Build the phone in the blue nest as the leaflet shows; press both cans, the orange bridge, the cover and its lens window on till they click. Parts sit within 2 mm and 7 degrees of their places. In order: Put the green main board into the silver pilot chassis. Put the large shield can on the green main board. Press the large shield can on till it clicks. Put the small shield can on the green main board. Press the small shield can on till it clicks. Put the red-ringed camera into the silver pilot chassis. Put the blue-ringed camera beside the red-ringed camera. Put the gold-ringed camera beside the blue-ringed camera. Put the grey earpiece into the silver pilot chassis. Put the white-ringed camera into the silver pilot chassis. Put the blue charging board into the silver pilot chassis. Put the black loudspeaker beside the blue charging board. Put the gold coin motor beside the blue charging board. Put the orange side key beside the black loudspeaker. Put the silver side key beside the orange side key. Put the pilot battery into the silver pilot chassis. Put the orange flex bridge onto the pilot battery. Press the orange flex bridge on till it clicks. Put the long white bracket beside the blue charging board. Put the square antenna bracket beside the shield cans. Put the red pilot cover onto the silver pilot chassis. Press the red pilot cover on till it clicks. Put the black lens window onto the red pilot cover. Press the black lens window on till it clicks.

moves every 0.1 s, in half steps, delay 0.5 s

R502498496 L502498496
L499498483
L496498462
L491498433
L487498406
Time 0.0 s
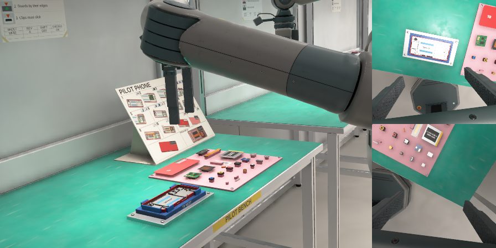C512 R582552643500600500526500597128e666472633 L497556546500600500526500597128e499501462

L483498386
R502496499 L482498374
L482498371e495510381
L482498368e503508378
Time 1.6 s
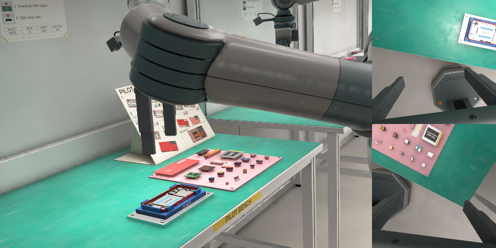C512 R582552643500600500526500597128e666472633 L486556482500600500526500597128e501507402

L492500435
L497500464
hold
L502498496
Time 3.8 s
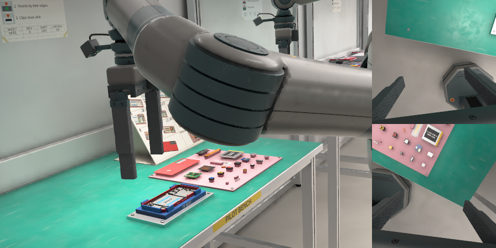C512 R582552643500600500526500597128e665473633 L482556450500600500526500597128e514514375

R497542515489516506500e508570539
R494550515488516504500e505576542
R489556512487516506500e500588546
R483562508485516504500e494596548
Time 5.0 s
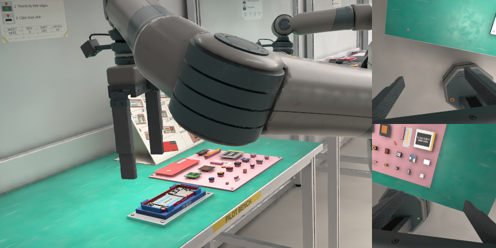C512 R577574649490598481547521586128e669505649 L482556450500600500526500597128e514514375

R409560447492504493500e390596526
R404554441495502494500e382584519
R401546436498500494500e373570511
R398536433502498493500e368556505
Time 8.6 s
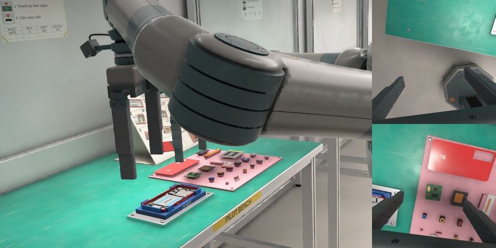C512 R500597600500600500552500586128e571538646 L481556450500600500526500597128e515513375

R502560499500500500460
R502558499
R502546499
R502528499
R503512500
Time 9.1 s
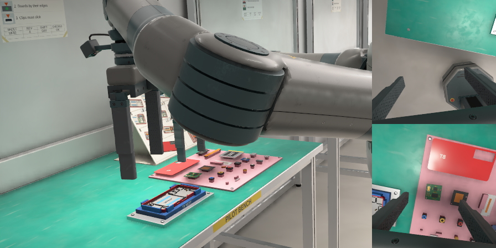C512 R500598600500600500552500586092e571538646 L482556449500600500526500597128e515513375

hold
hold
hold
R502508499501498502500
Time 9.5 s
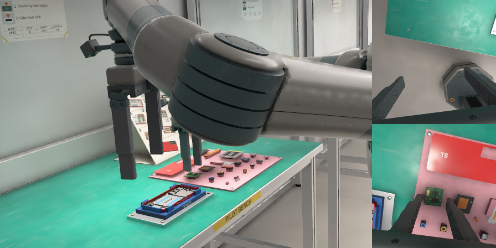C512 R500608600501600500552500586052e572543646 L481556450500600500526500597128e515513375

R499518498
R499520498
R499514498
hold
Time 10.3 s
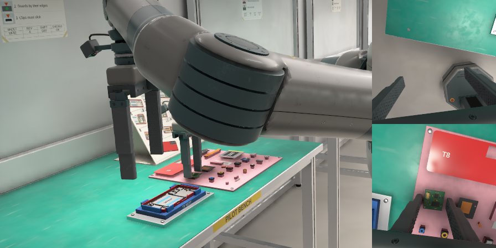C512 R500612600500600500551500586052e572545646 L482556449500600500526500597128e515513375

R502498499500500500487
hold
hold
hold
R502488499500500500496
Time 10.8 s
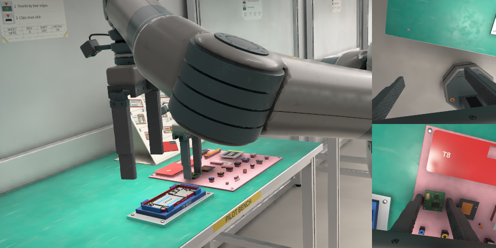C512 R500613600500600500551500586052e572546646 L482556450500600500526500597128e515513375

R502470499
R499448480
R497432451500502500500e467464480
R491436415500504500500
R489456386500506500500
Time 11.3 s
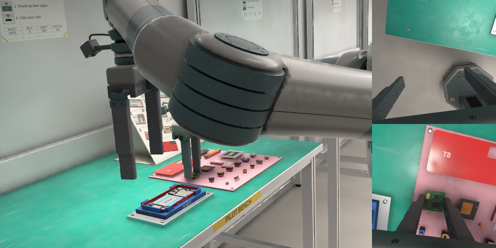C512 R500613600500600500551500586041e571546646 L481556450500600500526500597128e515513375

R487478368499506498500
R486492360500506500500
R486502360498506501500
R487510365498506501500
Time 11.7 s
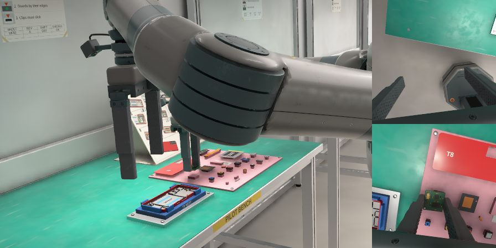C512 R499605595500600500551500586041e570543645 L482556450500600500526500597128e515514375

R489520386498506501500e436514429
R493530421e455518446
R496532457e478518472
R502524483e491514489
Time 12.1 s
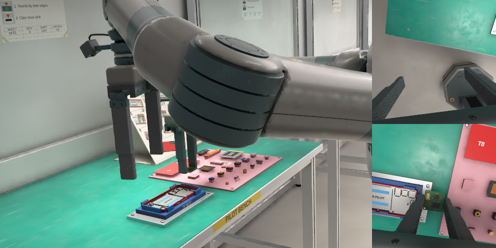C512 R497601573500600501554499584041e557540636 L481556449500600500526500597128e515514376

hold
hold
hold
hold
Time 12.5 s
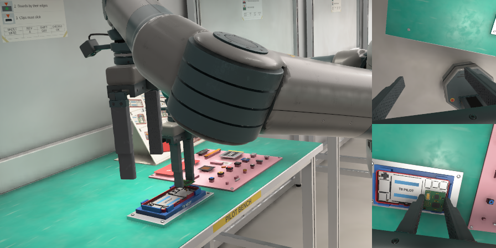C512 R495604555500600501557499582041e546542624 L481556449500600500526500597128e515513375

hold
hold
R501498504
hold
hold
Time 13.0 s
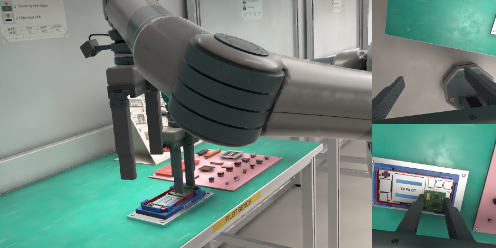C512 R495607554500600500557500582041e545543623 L481556449500600500526500597128e515514375

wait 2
R503506500
R504512499
R504514499
R503512500
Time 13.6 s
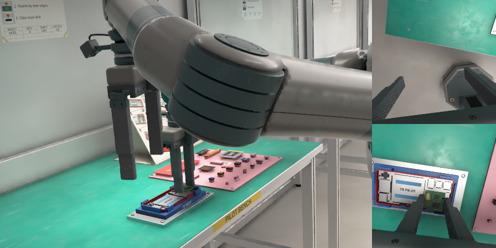C512 R494607555500600500557500582041e545543623 L481556449500600500526500597128e515514375

R503506500
hold
hold
hold
R503498500500500500510
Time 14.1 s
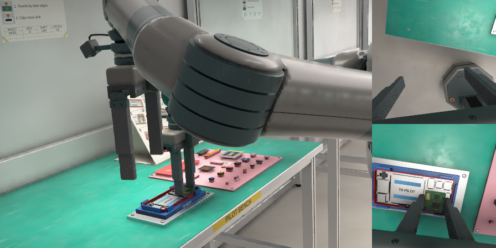C512 R495609554500600500557500582041e545544623 L481556449500600500526500597128e515514375

R501498502500500500503
R501490502
R501476502
R506462508
R517454522
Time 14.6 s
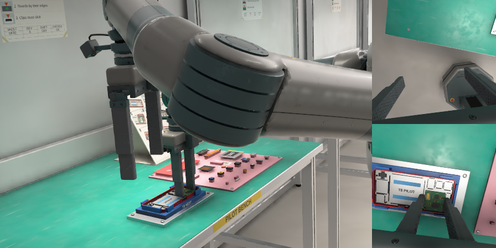C512 R495609554500600500557500582041e545545623 L481556449500600500526500597128e515514375

R533458548
R551472577
R565484599
R573492611
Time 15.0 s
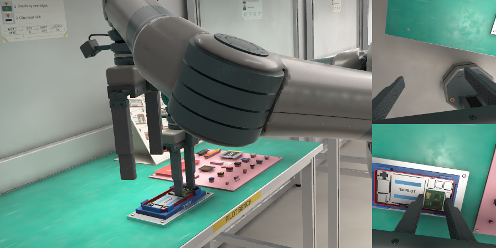C512 R495608554500600500557500582044e545544623 L481556449500600500526500597128e515514375

R577496613499500498488e599494583
R577498613
R577498613
R575498611
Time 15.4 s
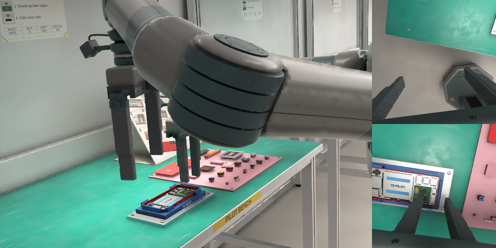C512 R500601563500600500557500582044e550541628 L481556449500600500526500597128e515514375

R574500612
R574500612
R574498612e623494548
R575498611
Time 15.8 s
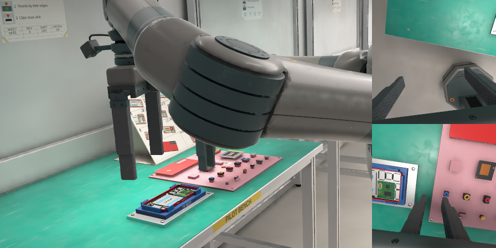C512 R512601582500600500557501582032e567540643 L482556449500600500526500597128e515514376

R575498611
R575500611
R574498612
R574498612
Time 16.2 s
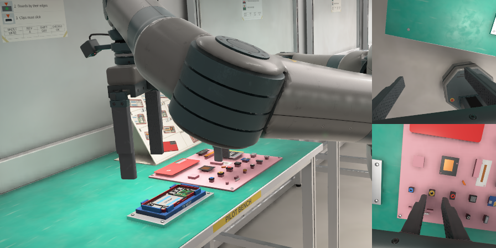C512 R525601601500600499557501582032e587541654 L482556450500600500526500597128e515514376

R573504608
R570516601
R556528581
R538536554
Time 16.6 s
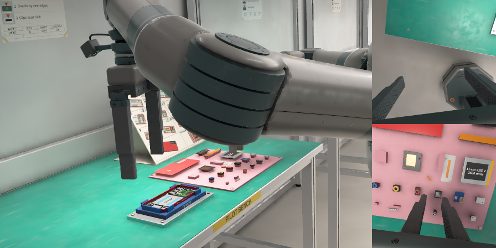C512 R537601620500600499557501582032e609540661 L482556450500600500526500597128e515514375

R520534528
hold
hold
hold
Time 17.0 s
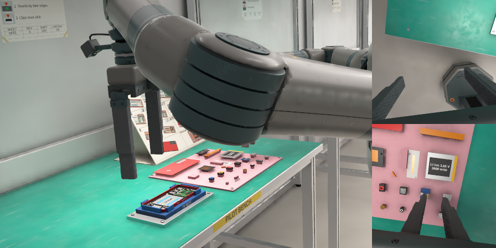C512 R549603638500600499557501582032e628539662 L482556450500600500526500597128e515514375

hold
hold
hold
R500498497
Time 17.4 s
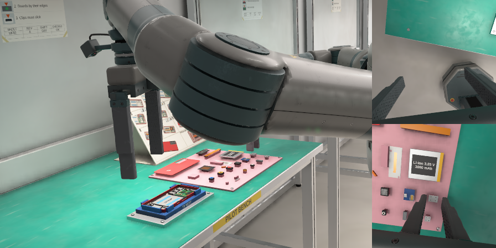C512 R552608643500600499557501582032e635540662 L481556450500600500526500597128e514514376

R501498494
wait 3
R500512497
R500524497
R502524499
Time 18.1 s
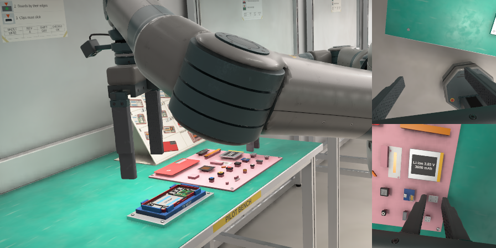C512 R552608643500600500557500582032e635540662 L482556450500600500526500597128e514514376

R502516499
hold
hold
hold
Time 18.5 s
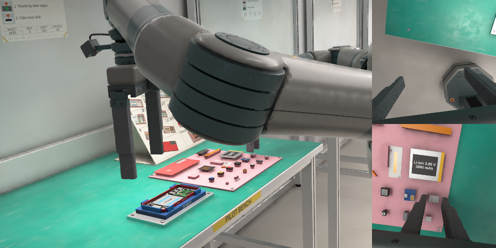C512 R552609642500600500557500582032e635540662 L482556450500600500526500597128e514514376

hold
R502498499501500502487
hold
hold
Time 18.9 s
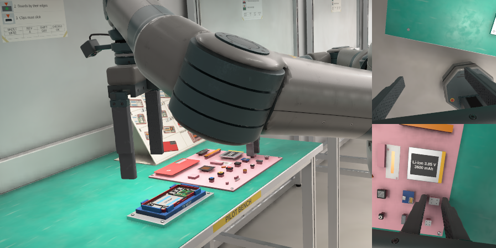C512 R552612642500600499557500582032e635540662 L482556450500600500526500597128e514514376

R502498499500500500496
hold
hold
R500488497
R499470496
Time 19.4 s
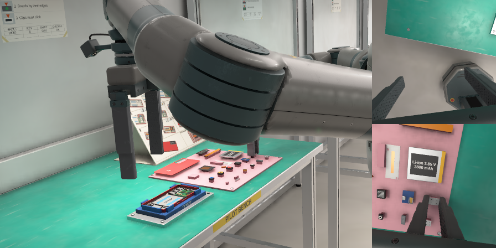C512 R552612642500600500557500582021e635540662 L482556450500600500526500597128e514514376

R489450480
R475436456e457488504
R457442427e427490502
R443460405e402494499
R435480389e381504492
R430492382e372502487
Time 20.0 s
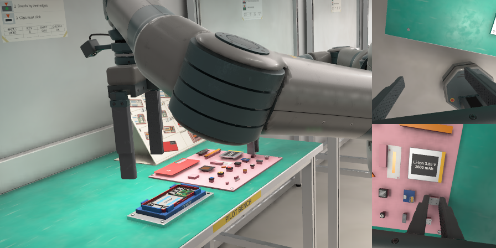C512 R552610642500600500557500582021e635540662 L482556450500600500526500597128e514514376

R427496379
R427498379
R429498378
R428498381
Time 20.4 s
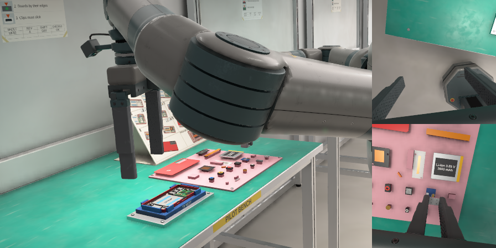C512 R544601630500600500557500582021e626539662 L482556450500600500526500597128e514513375

R428498381
R428500381
R427500379e374504434
R429498378e376498427
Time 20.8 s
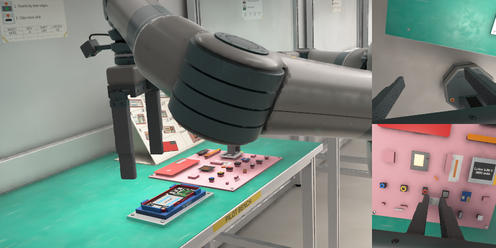C512 R532601610500600500557500582021e604539660 L481556450500600500526500597128e514513376

R428498381
R428498381
R430498382
R433506387
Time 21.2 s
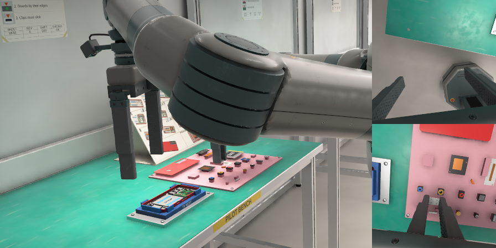C512 R519601590500600500557500582021e582540652 L481556450500600500526500597128e515513375

R445516405
R461528434
R479528463
hold
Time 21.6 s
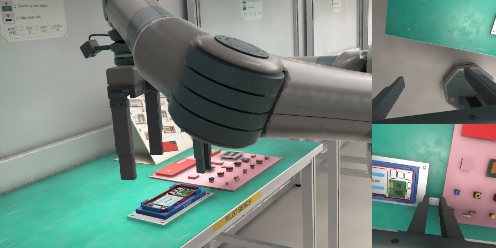C512 R507601570501600500557499582021e561540639 L481556449500600500526500597128e515514376

R499508496
hold
hold
hold
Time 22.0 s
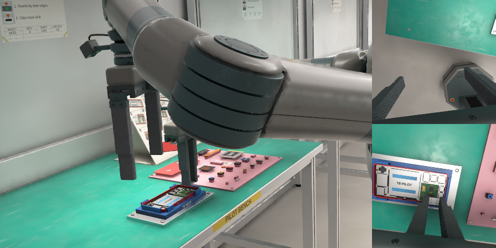C512 R498604555501600500557499582021e547542625 L481556449500600500526500597128e515514376

hold
hold
R502498503
R504498505
hold
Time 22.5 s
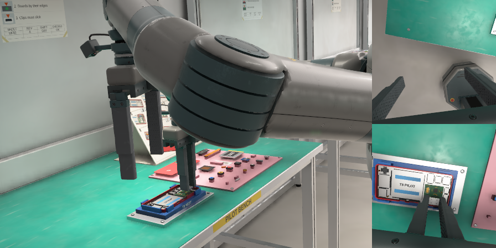C512 R497606554500600500557500582021e546544623 L481556449500600500526500597128e515514376

hold
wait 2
R503504500
R504508502
R504512502
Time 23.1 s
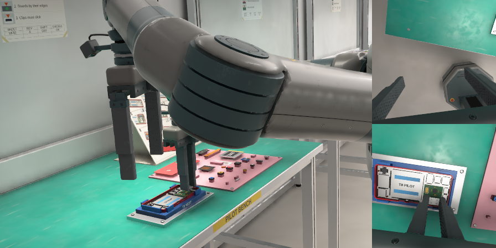C512 R497606554500600500557500582021e546544624 L481556449500600500526500597128e515514376

R501510502
R501506502
hold
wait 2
R503498500500500500510
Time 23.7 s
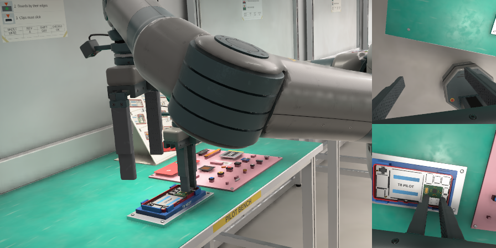C512 R497607554500600500557500582021e546544624 L481556449500600500526500597128e515514376

R503498500500500500504
hold
hold
R501496502
R501494502
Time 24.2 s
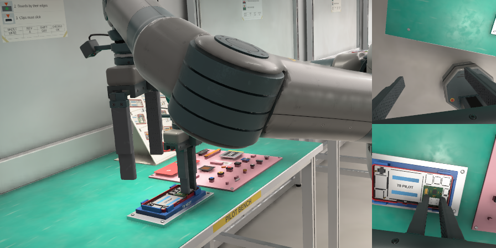C512 R497608554500600500557500582021e546545624 L481556449500600500526500597128e515514376

R501492502
R503492500
R503492500
hold
hold
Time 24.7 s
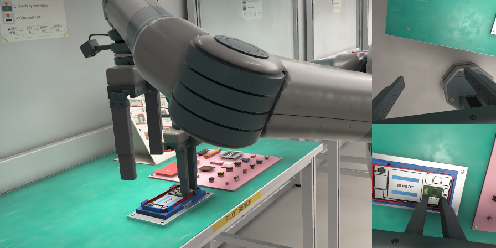C512 R497608554500600500557500582025e546545624 L481556449500600500526500597128e515514376

R501498502500500500475
hold
hold
hold
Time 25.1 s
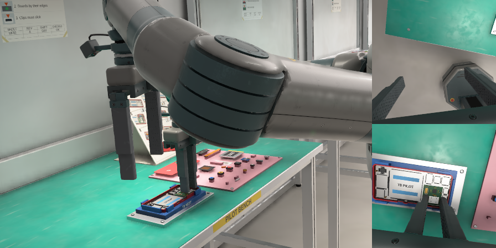C512 R497607554500600500557500582025e546544624 L481556449500600500526500597128e515514376

R503500500
R503504500
R503510500
R503512500
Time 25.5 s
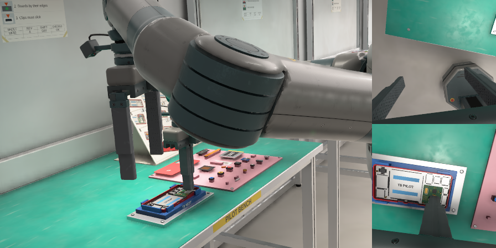C512 R497607554500600500557500582000e546544624 L481556449500600500526500597128e515514376

R503514500e500502500
R503516500
R503524500
R503532500
R503540500
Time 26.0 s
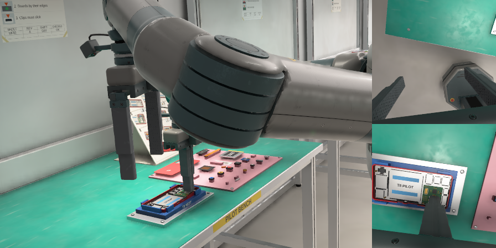C512 R497608554500600500557500582000e546545624 L481556449500600500526500597128e515514376

R503542500
hold
hold
R503522500
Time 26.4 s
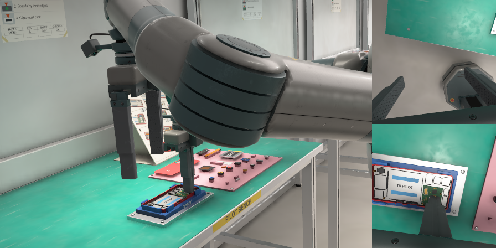C512 R497609554499600500557500582000e546544624 L482556449500600500526500597128e515514376

R503504500
R503488500
R505474503
R516458518
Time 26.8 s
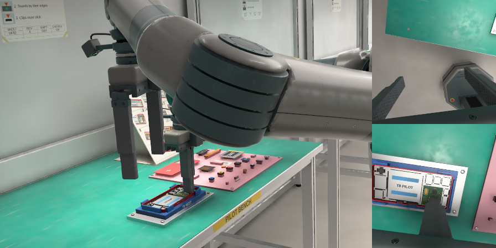C512 R497609554499600500557500582000e546545624 L482556449500600500526500597128e514514376

R534450537
R558462566
R576478590
R587490607
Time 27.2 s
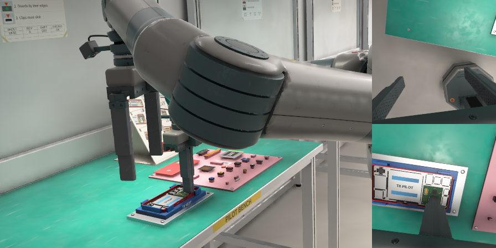C512 R497608554501600500557499582000e546545623 L481556449500600500526500597128e514514376

R593496610499500498524e609494589
R594498612
R594498612
R593498610
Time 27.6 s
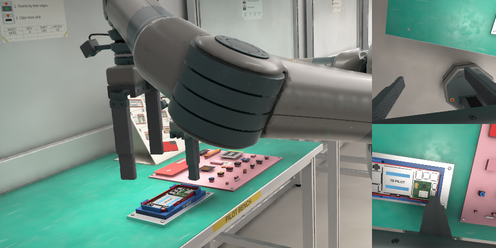C512 R503602561500600500557500582000e550541629 L482556449500600500526500597128e515514375

R593500610502500499500
R593500610
R594500612
R594498612e650490542
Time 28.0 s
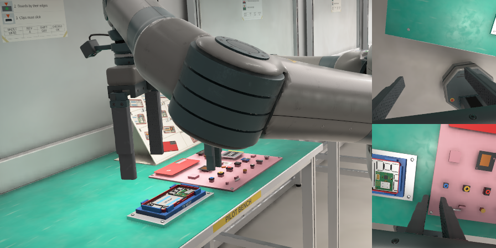C512 R518601580500600500557501582024e569540644 L482556449500600500526500597128e515514376

R593498610
R593498610
R591500609
R589508606
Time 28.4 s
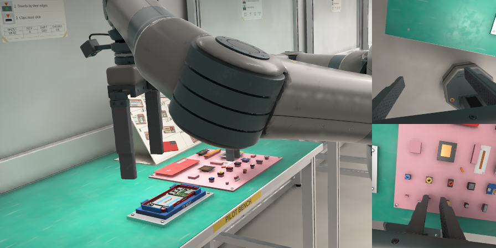C512 R533601598500600500557500582024e592541656 L482556450500600500526500597128e515514376

R581518596
R562532571
R538540544
R518532519
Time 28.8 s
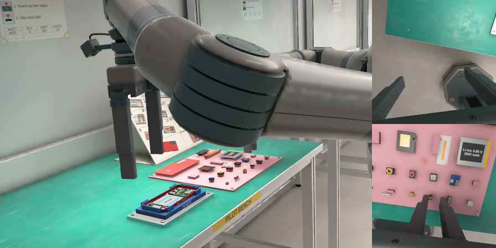C512 R549601617500600500557500582024e618539662 L482556450500600500526500597128e515514376

hold
hold
hold
hold
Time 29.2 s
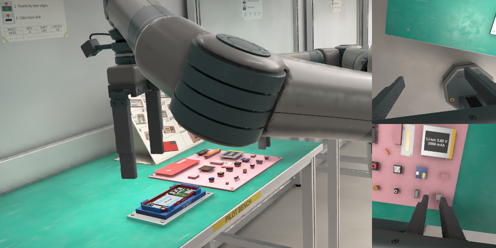C512 R561605632500600499557501582024e640539662 L482556450500600500526500597128e514514376

hold
hold
R500498497
R499498496
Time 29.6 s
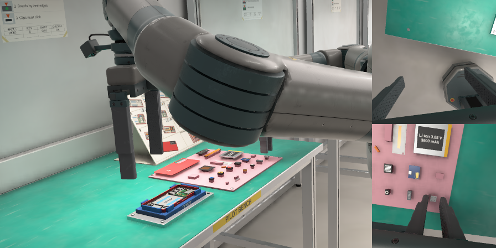C512 R562608634500600500557500582024e643539661 L481556450500600500526500597128e514514376

hold
R500498497500498500500
R502498499
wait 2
R502512499
R502524499
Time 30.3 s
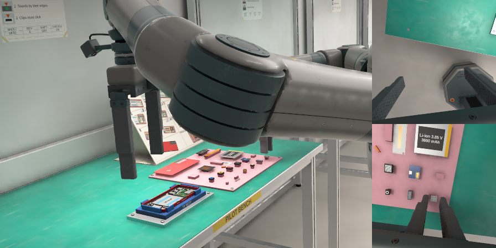C512 R562608634500600500557500582024e643539662 L482556450500600500526500597128e514514376

R502526499
R502516499
hold
hold
